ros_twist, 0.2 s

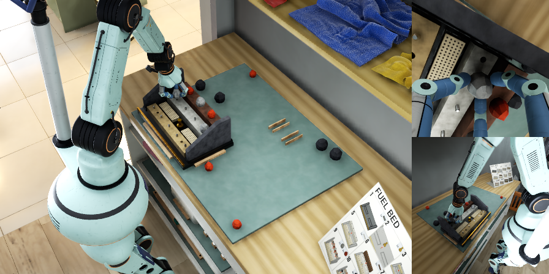R 387 249 108, 24 13 -96, 97 -2 24, 32, tips 0 -23 146, 21 12 146, -21 12 146. Base. Camera -273 -1142 1436, 34 61 -72, 85 -53 -5

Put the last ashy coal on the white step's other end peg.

twist: {linear: {x: -0.006, y: 0.002, z: -0.006}, angular: {x: 0.09, y: 0.04, z: 0.00}}
gripper: {position: 0.016}
thumb: {thumb_x: 0.000, thumb_y: 0.000, thumb_z: 0.000}
index: {index_x: 0.000, index_y: 0.000, index_z: 0.000}
middle: {middle_x: 0.000, middle_y: 0.000, middle_z: 0.000}
cmd_vel: {linear: {x: 0.000, y: 0.000}, angular: {z: 0.00}}
